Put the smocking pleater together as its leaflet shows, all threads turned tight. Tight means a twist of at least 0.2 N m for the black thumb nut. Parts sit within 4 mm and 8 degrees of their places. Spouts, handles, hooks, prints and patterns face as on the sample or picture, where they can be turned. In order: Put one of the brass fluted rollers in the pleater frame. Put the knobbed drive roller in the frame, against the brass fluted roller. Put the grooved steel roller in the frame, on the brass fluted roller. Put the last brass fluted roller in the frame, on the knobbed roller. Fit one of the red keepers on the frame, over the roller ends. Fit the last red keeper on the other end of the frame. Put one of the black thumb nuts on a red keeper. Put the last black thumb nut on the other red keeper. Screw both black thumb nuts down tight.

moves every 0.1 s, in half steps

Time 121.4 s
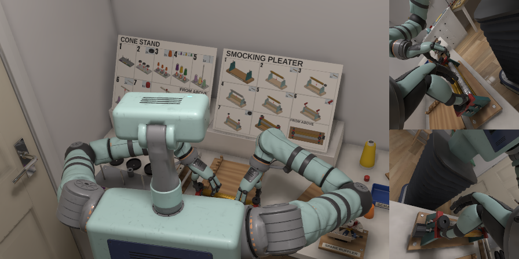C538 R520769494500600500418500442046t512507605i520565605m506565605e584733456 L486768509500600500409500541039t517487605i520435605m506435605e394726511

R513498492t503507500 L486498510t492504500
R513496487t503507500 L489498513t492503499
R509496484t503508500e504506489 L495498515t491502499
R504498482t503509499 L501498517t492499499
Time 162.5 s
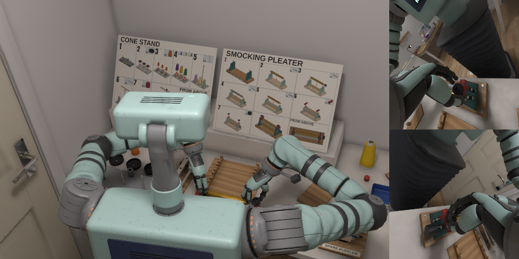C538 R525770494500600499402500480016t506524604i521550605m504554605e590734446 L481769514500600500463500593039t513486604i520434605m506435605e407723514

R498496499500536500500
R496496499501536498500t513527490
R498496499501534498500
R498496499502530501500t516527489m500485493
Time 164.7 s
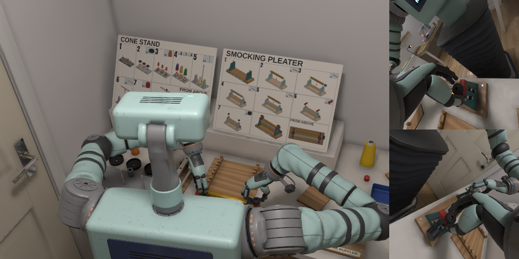C538 R525770495500600500401500515025t506520604i520557605m505558605e593734438 L481769514500600500463500593039t513486604i520434605m506435605e407723514

Rt505492501i500509500m500510500
Rt505495501i500506500m500506500
Rm500501500
Rt502500500
hold
Rt501500500
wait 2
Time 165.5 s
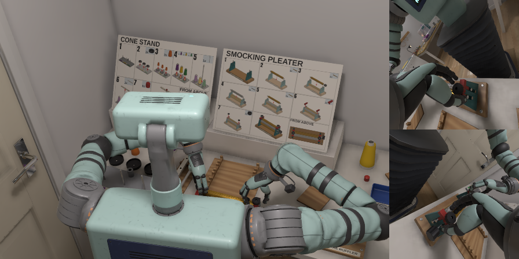C538 R525770495500600500401500515039t512514605i520565605m505565605e593734438 L481769515500600500463500593039t513486604i520434605m506435605e407723514

hold
hold
R499482497t500496500i500504500m500504500 L500482500t500505500i500496500m500495500
R497466495t500490500i500510500m500510500 L502466501502502501500t500510500i500491500m500490500
R497450495 L500450500
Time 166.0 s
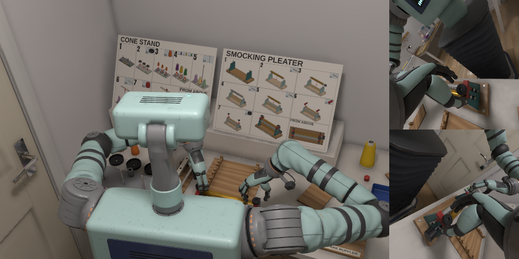C538 R525765495500600500401500515050t512508605i520571606m505571605e594732438 L482765515500600500464500593050t513492604i520429605m506429605e407721515

R499440497 L499440497500500500500
R499434497 L499434497
R499434497 L499434497
R498446499 L499448497
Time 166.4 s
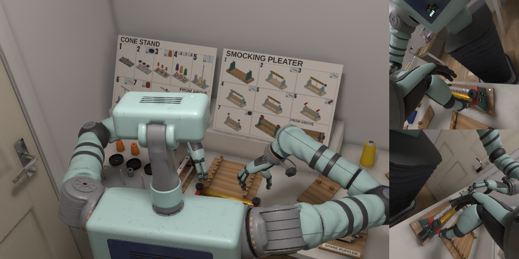C538 R525751494500600500401500515058t512504605i520575605m505575605e596723441 L482751515500600501464500593058t513496604i520425605m506425605e407712517

R498464499 L498464499
R498480499 L498480499
hold
hold
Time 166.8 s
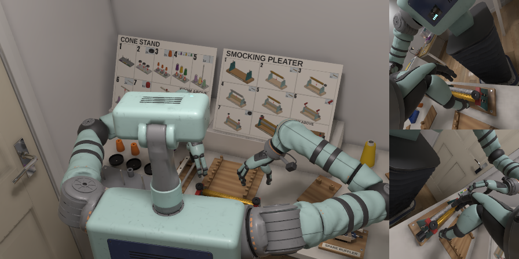C538 R525748495500600500401500515059t512504605i520575605m505575605e597720442 L482748515500600500464500593058t513496604i520425605m506425605e407709517

hold
hold
hold
hold
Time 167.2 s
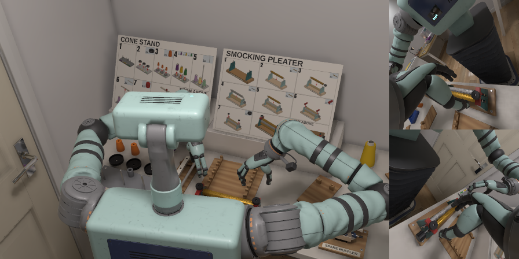C538 R525748495500600500401500515059t512504605i520575605m505575605e597720442 L482748515500600500464500593058t513496604i520425605m506425605e407709517

hold
hold
hold
hold
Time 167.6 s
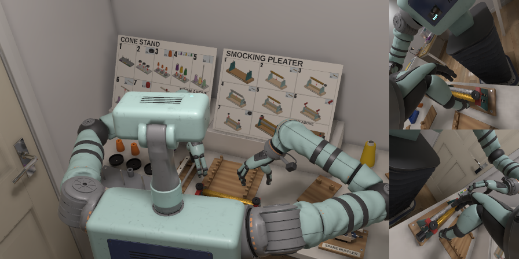C538 R525748495500600500401500515059t512504605i520575605m505575605e597720442 L482748515500600500464500593058t513496604i520425605m506425605e407709517

done
